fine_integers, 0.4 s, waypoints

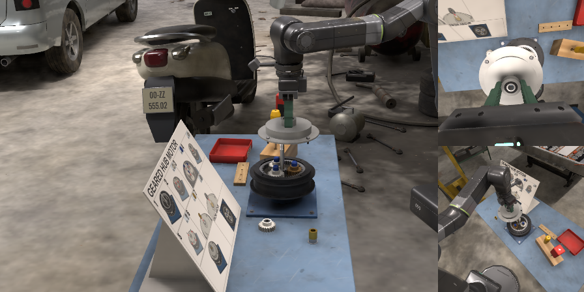R 598 -43 264, 0 0 -100, -39 -92 0, 39. Base. Camera 1152 1338 806, -24 -89 -38, -96 27 -4
59826,-4281,26404,30758,-6287,-23,3949,0,0,0

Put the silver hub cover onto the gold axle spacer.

60005,2892,24126,30785,-6281,-9,82,-19,5,2
